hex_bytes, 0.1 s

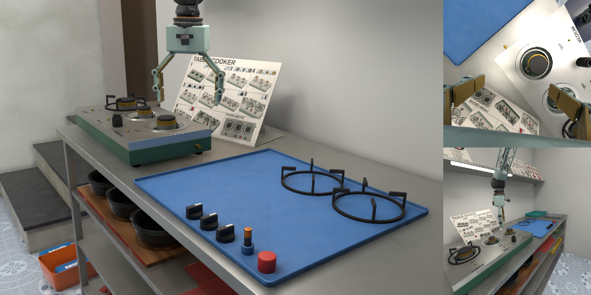R -105 277 1335, -2 100 1, -98 -2 19, 172. Base. Camera 427, 0 30 95, 100 0 0

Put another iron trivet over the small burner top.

8A76F6823800800800055800800800
